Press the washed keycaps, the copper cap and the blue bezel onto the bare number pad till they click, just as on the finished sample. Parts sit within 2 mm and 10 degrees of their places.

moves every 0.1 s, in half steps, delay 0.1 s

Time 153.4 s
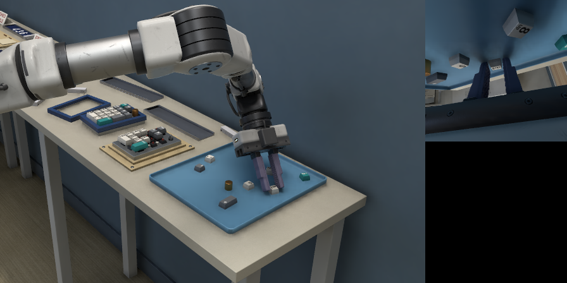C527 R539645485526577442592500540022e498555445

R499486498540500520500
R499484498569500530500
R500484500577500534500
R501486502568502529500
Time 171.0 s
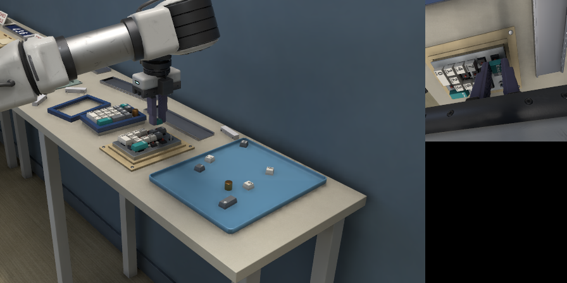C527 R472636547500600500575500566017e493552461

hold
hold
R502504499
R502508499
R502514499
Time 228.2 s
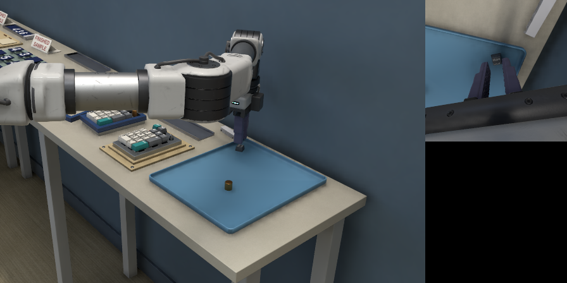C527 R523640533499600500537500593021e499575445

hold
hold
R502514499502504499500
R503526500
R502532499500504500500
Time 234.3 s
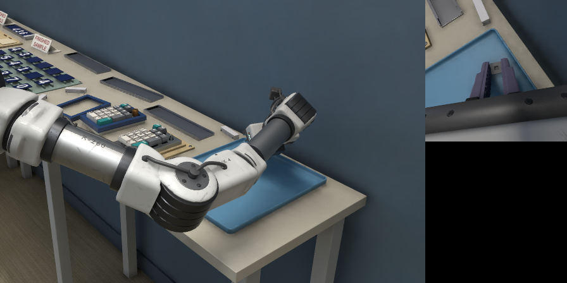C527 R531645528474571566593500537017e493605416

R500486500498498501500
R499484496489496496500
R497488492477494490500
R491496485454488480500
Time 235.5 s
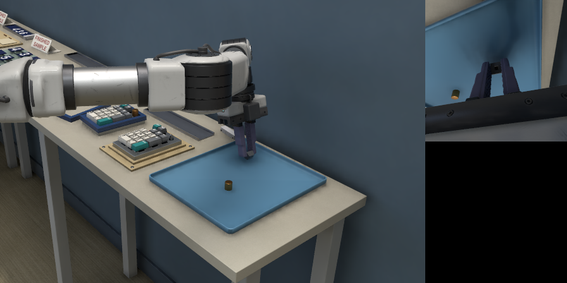C527 R527642517525591468579500562017e499569449

R493500485460488468500
R496502488476492478500
R495502494486496488500
R498508497494498495500
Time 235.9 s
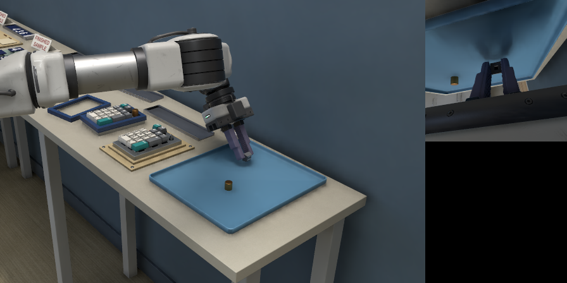C527 R526642515542577453575500566017e496567457

R500514500
R500514500
R500508500
R498504501
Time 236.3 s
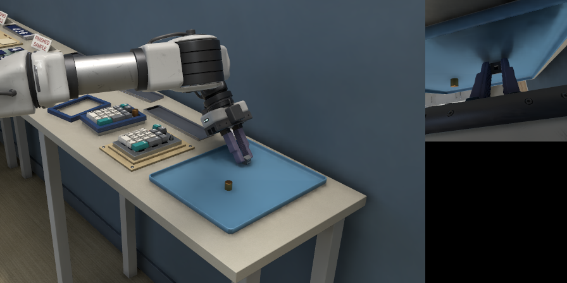C527 R526644515543577452575500567017e496568458

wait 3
R502500499500500500510
R500500500500500500509
hold
R500500500
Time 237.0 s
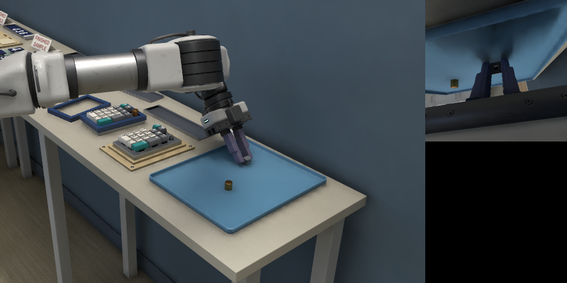C527 R526645515543577452575500567019e496568458

hold
hold
R500496500506500505500
R500490500515502513500
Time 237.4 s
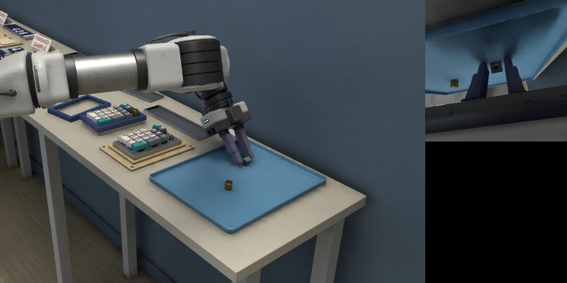C527 R526645515542578453574500567026e496568457

R500486497534502532500
R500488497559502553500
R500488497575500568500e523548343
R502488499583500572500e510576346
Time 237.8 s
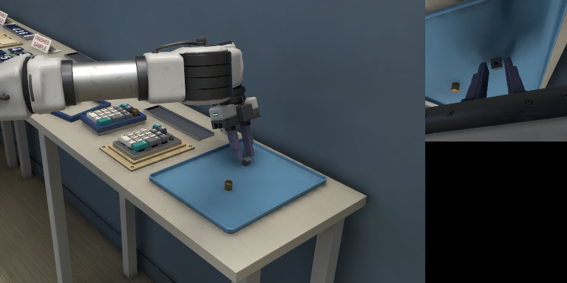C527 R526642515513598484575501566026e501571436

R504488499583500572500e494598371
R504490499583500572500e480614399
R504488499574500564500e473612435
R503492498559500551500
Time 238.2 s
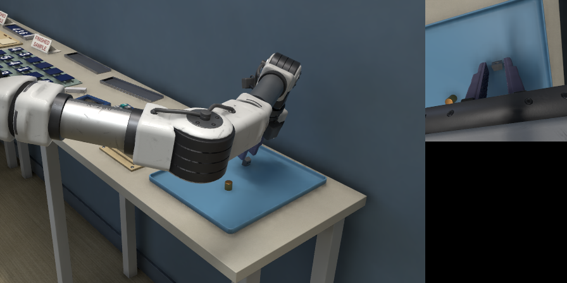C527 R526640514468587537575500566026e498591415

R502494499540500535500
R500498500524500522500
R498500501511500511500
hold
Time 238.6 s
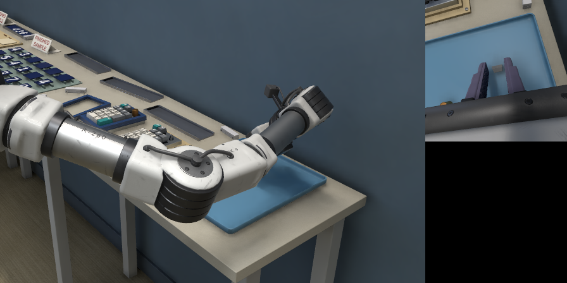C527 R526640514454571553575500566026e495600414

R500500500501500502500
hold
hold
R498510504500504500500
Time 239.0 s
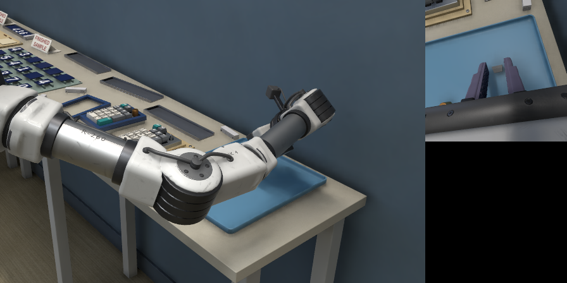C527 R526640514453571553575500566026e495600414

R496520505500506500500
R495526506
R496522505
R498516504
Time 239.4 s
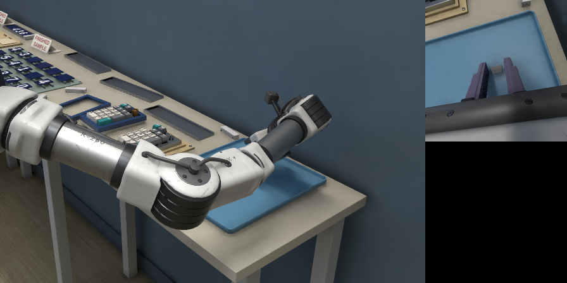C527 R526644515455570554577500564026e494602414

R498508501
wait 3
R500500500500500500487
hold
hold
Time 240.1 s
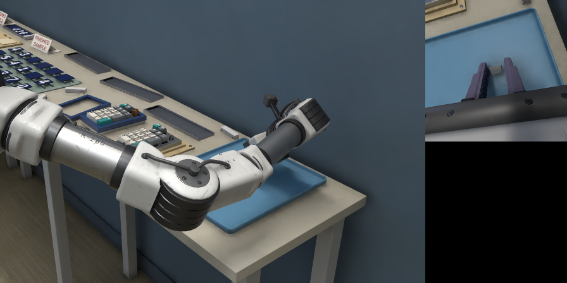C527 R525645515455571554577500564026e494603414

hold
hold
hold
R500496500498502501495
R500490500
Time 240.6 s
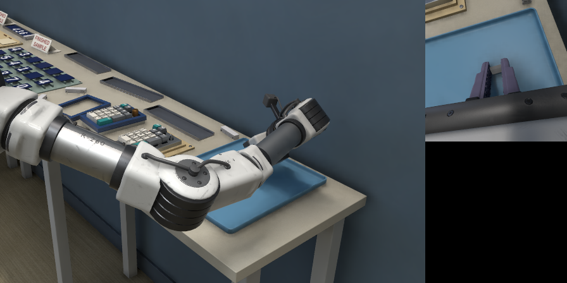C527 R525645515455571554577500564017e494603414

R500486497494502495500
R499488498486500488500
R496494498472500476500
R495500496452500461500
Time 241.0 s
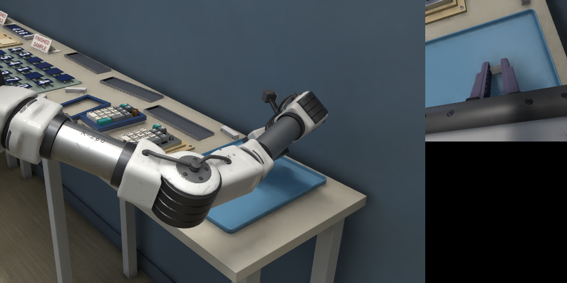C527 R525642515459576550577501563017e496598413

R494502495438500449500
R494502495432498444500
R495504494432498444500
R495504494432500444500
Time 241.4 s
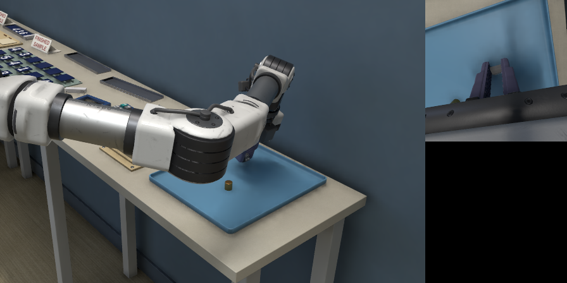C527 R524643514489599512577501564017e501578424

R495502494433500443500
R495500494435500444500
R496500495442500451500
R498500497454500463500
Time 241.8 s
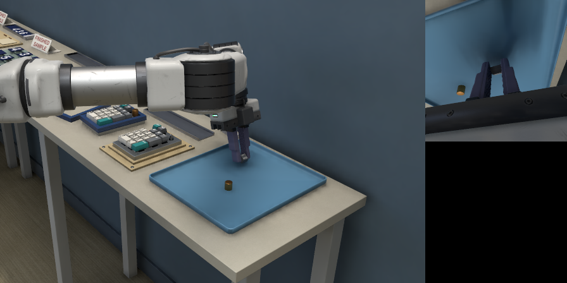C527 R523643513526591468577500563017e499566447

R498500497468500474500
R498500497481500485500
R499504498490500493500e491492524
R500512497
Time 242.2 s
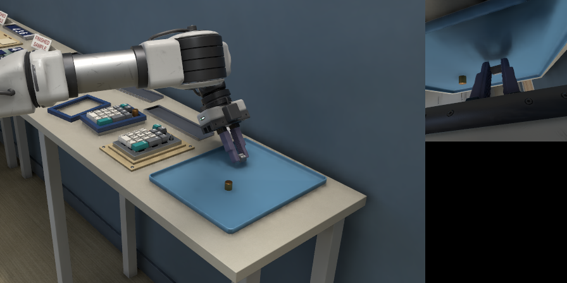C527 R523643513540577451577500563017e496565457

R500514500e496492511
R499512498e498496504
Re500500503
R500502500
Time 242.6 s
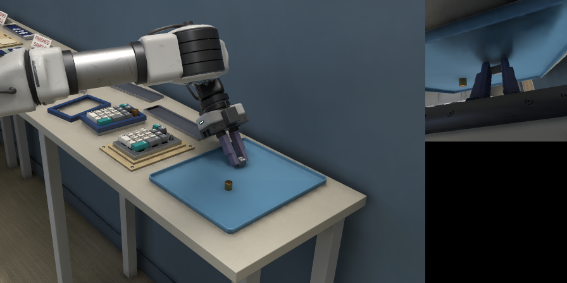C527 R523645513541576450577500563017e496564458

hold
hold
R500502500500500500510
R500502500500500500505
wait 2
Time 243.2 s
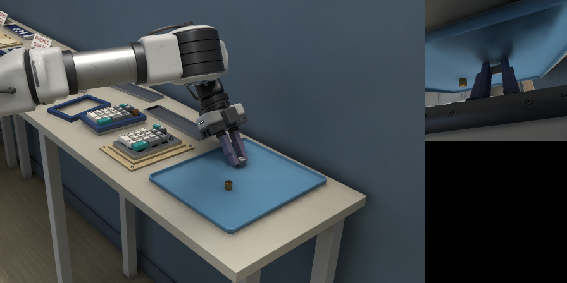C527 R523645513541576450577500563017e496565458

hold
hold
R500500500501500502500
R500494500512498509500
R500486500526498521500
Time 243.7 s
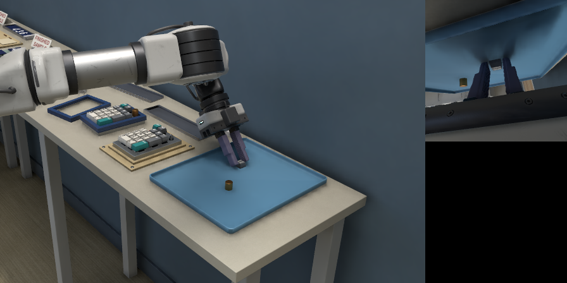C527 R523645513540577450577500563022e496564457

R500480500548500539500
R498482501563500553500
R500486500560500552500
R498490501549500541500
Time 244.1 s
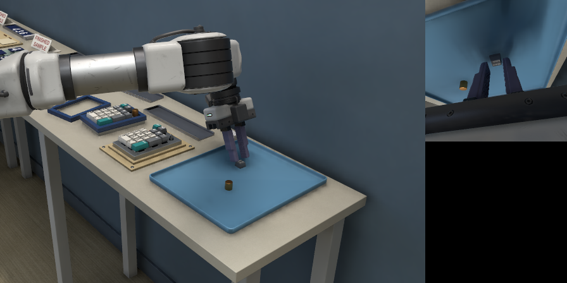C527 R523642513517597480577500564022e501565434

R500494503531500527500
R500496500518500514500
R500498500508500507500
hold
